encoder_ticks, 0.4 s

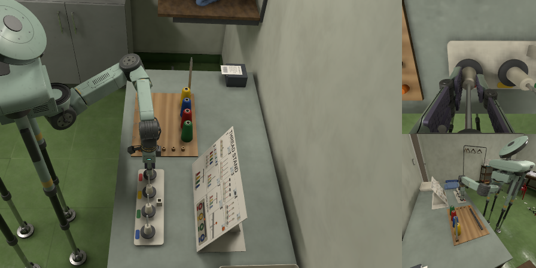R joints -17 105 85 120 74 87 97, 518 -292 875, 0 0 -100, -35 -94 0, 23. Torso joints 615. Base. Camera 230 -1210 2187, 33 58 -74, 91 -41 8
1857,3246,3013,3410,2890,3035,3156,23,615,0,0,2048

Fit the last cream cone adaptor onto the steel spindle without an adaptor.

1856,3246,3014,3412,2892,3034,3155,36,615,0,0,2048
